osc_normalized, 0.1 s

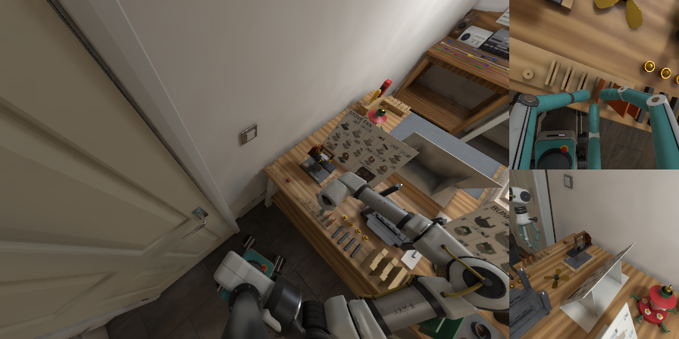R 499 -138 117, 20 -14 -97, -46 -88 3, 15, tips 0 -13 200, 12 7 199, -12 7 200. Base. Camera 106 28 996, 39 26 -88, 54 -84 0

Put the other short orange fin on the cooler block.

[-0.014, -0.010, -0.018, -0.004, 0.005, 0.026, 0.83, 0.000, 0.000, 0.000, 0.000, 0.000, 0.000, 0.000, 0.000, 0.000, 0.000, 0.000, 0.000]
